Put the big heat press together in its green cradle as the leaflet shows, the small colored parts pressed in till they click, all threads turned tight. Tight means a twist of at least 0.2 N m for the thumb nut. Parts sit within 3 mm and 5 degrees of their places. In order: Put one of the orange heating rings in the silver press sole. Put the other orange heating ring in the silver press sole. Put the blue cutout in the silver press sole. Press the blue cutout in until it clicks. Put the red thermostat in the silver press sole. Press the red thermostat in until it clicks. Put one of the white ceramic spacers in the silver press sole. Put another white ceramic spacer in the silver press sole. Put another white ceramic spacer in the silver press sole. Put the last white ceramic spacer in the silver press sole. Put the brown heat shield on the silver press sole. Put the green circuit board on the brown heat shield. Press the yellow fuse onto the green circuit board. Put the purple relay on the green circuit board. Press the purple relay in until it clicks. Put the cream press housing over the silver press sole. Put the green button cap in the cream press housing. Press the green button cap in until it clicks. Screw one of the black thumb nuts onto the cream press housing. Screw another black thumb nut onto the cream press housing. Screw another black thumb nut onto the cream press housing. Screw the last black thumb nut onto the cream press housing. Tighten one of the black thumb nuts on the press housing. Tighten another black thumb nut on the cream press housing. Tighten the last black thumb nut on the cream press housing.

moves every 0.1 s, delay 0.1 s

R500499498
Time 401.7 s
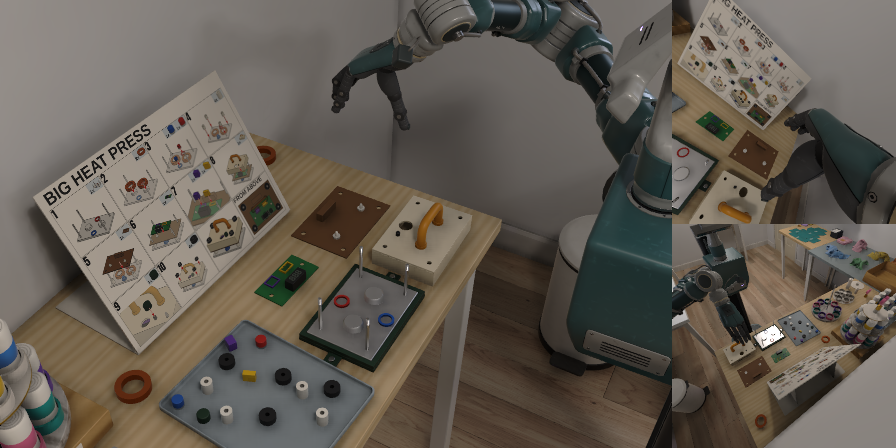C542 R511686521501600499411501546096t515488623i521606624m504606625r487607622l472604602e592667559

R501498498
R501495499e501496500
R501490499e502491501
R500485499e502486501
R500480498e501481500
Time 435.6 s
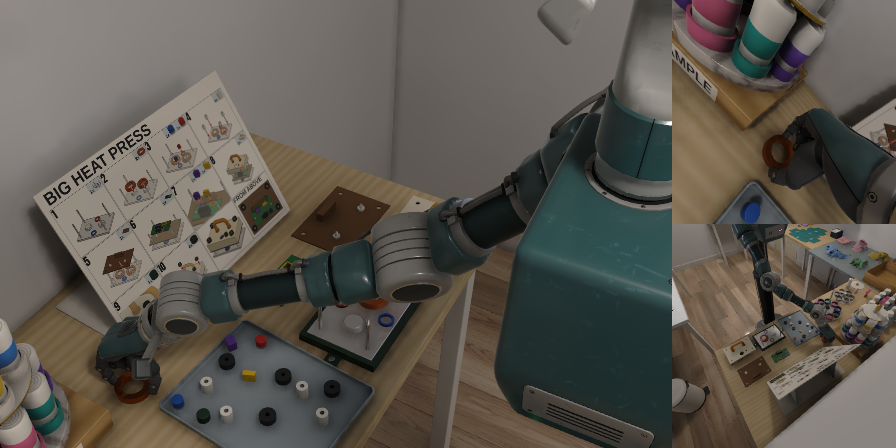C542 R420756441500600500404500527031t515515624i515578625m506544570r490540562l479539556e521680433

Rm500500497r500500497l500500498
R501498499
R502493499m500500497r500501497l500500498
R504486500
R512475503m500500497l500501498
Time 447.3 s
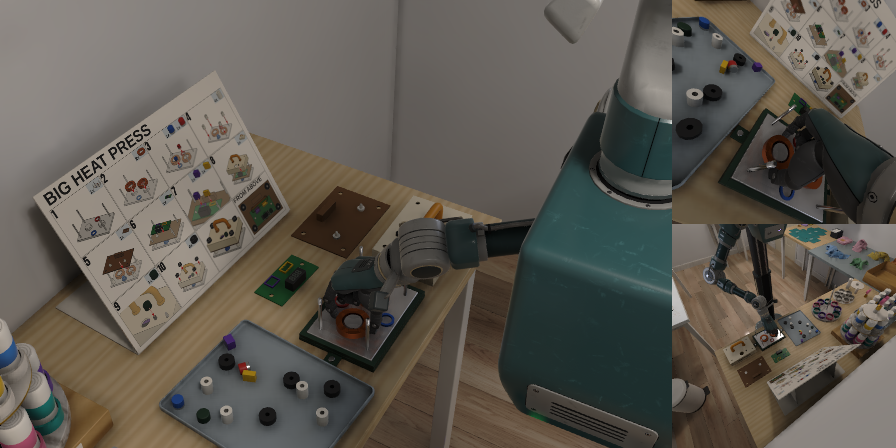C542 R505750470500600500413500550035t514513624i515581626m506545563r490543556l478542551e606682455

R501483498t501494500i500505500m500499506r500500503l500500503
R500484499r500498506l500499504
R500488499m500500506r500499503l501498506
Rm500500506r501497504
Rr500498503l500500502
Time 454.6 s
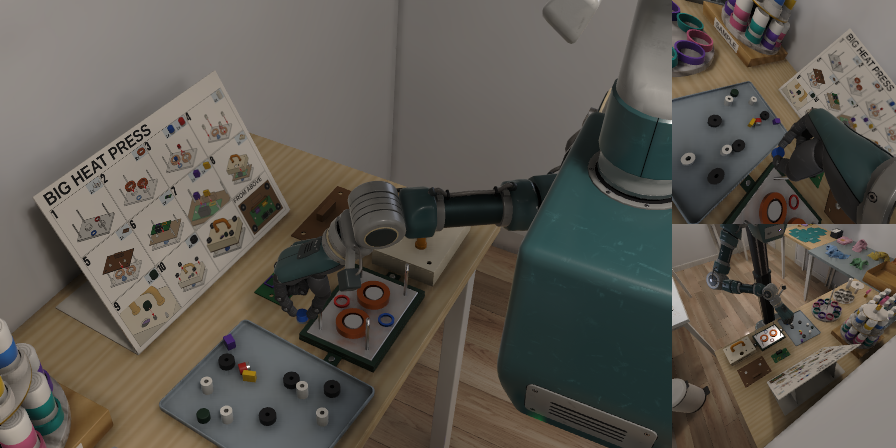C542 R487729457500600500402500522005t515532624i516560625m507545563r490543556l478542551e593679464

R551496524500515499500e547469506
R549505523500516499500
R544515520500516500500
R534528515500511500500
R522535510
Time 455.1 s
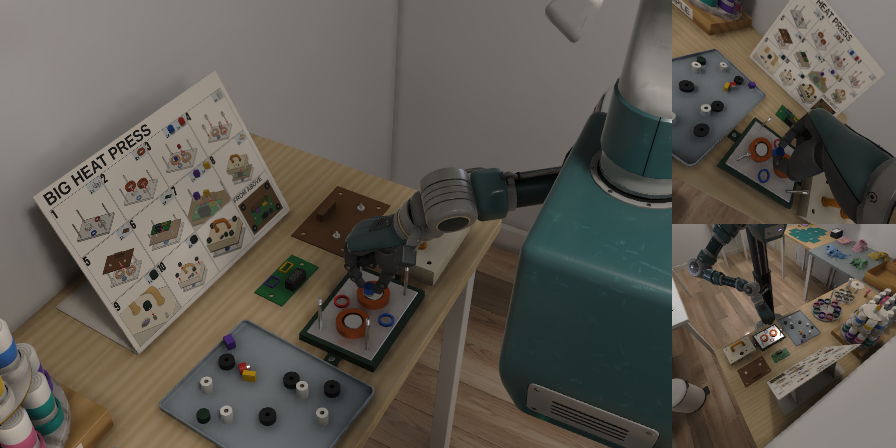C542 R514730470499600500413500549005t515532624i516560625m507545563r490543556l478542551e618667463

R510531505
R503521501
R500511499
hold
hold
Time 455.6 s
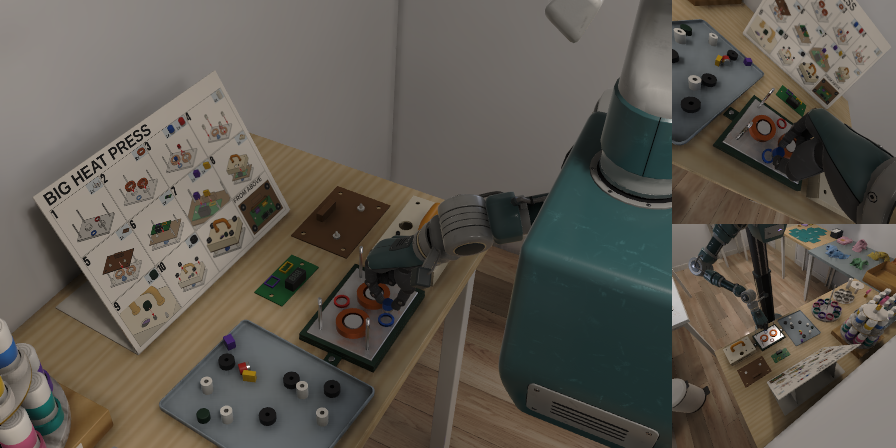C542 R518742472500600500414500550005t515532624i516560625m507545563r490543556l478542551e619669459

hold
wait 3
R499505499
R499510499
R499513499
R499513500
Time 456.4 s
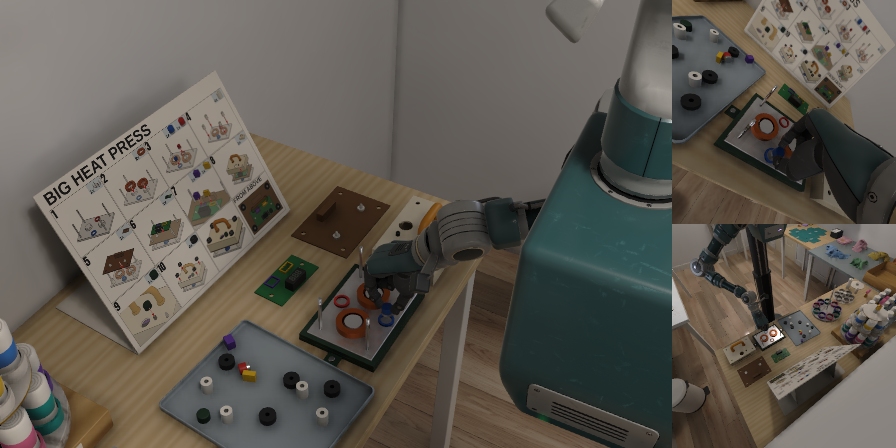C542 R518745472500600500414500550005t515532624i516560625m507545563r490543556l478542551e618671458

R500511500
R500507499
hold
hold
R500500499
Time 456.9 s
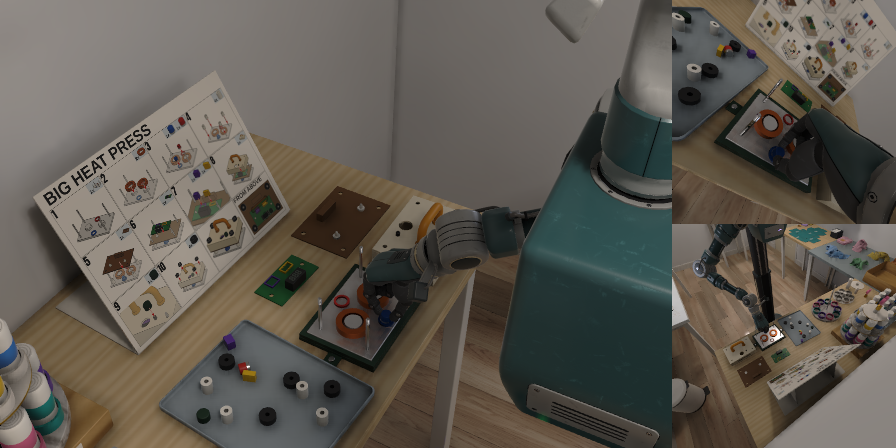C542 R518749473500600500414500550005t515532624i516560625m507545563r490543556l478542551e617673457

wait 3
R500499499t501506498i501494498
Rt500499500i500499500
Ri500501500
R500499499t500499500i500502500
R500495499t500499500i500502500
R499492500t500497500i499503500
R495489502t500495500i499506500m500498503r500499504l500498503
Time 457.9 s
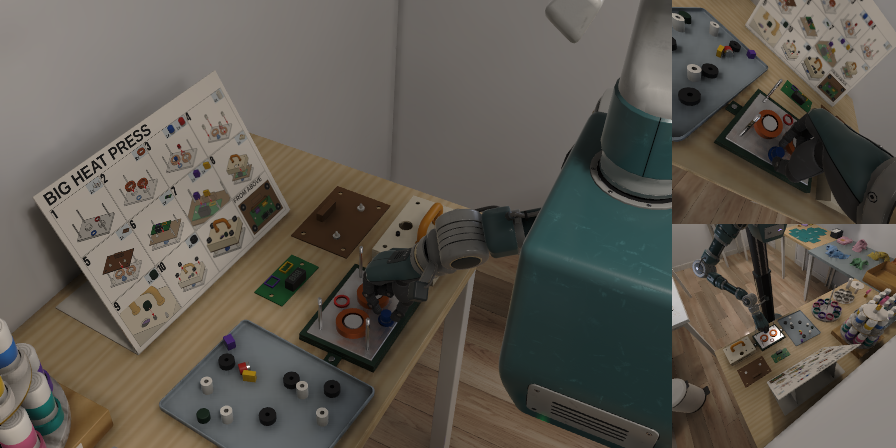C542 R518747473500600500414500550009t515530624i516562625m507545563r490543556l478542551e617672458

R491489504t500496500m500499504
R489494505m500499507r500498507l501498506
R491501504m500500506l501500504
R495506502m500500503r500501503l501500502
R499507500m500500502r500500502l500500502
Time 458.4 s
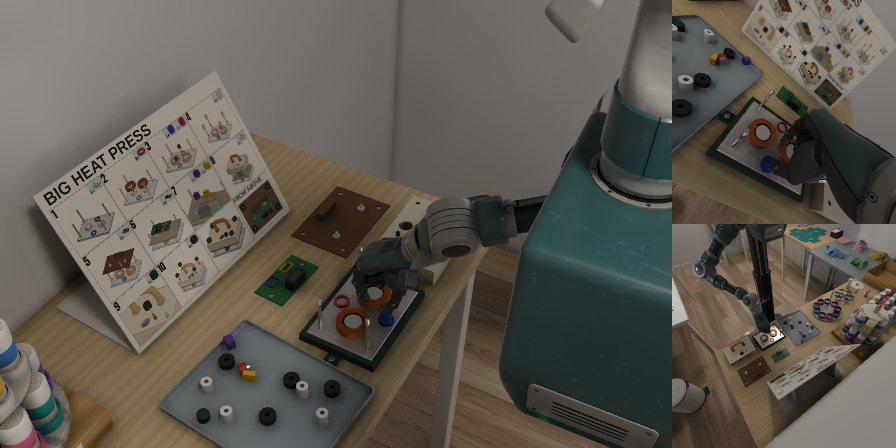C542 R514745475500600500414500550015t515526624i515568626m507543570r490541563l479540556e614673460

R501507499m499500502r500500502
R501508499r500499502l500500502
R501510499m500500502
R501512499m500500502
R501512499t501501501l500499501
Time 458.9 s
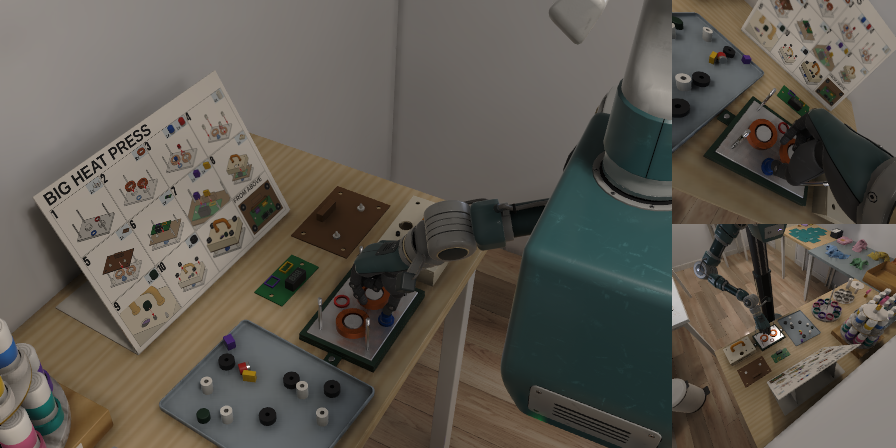C542 R514747475499600500414500550016t515525624i515568626m506543572r490541565l478540559e613674459

R501512499
hold
Rl501500500
hold
R502514500
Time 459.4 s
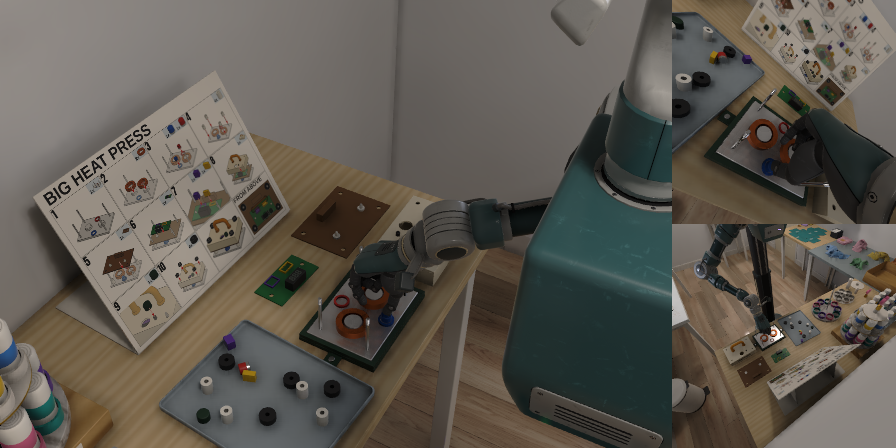C542 R513747475500600499414500550016t514524624i515568626m506543574r490540566l479539560e613674460

R502515500t502502501
R502517499
R502518499t502503500
hold
Rt503504500
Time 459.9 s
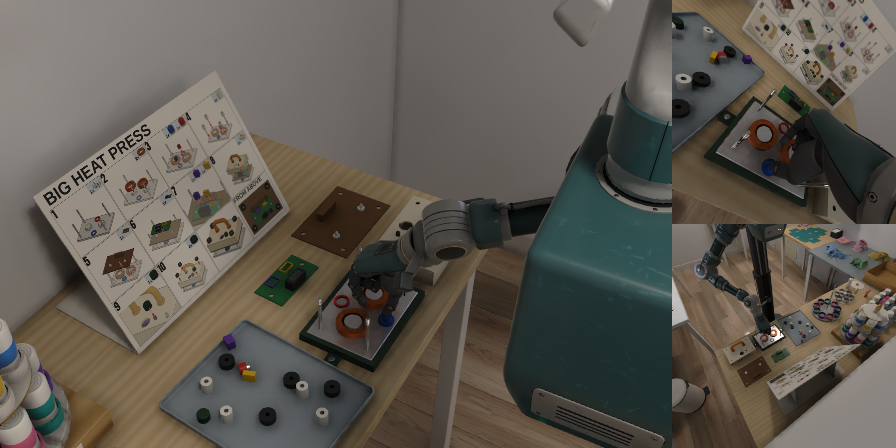C542 R513747475500600499413501550017t514524624i515568626m506543574r490540566l479539559e612674460

hold
hold
R502514499t501506500i500494500
R502510499t501505500
R502503499i501494500
R502496499t501505500i501494500
